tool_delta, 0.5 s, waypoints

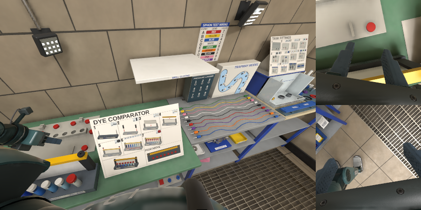R 400 575 -15, 8 94 32, 96 1 -28, 110. L -451 433 277, 8 91 41, 99 -1 -16, 46. Base. Head 15 40. Camera 1439, 0 64 76, 100 0 0

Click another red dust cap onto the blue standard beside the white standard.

R500500500 L593485618525488439500 B500500500
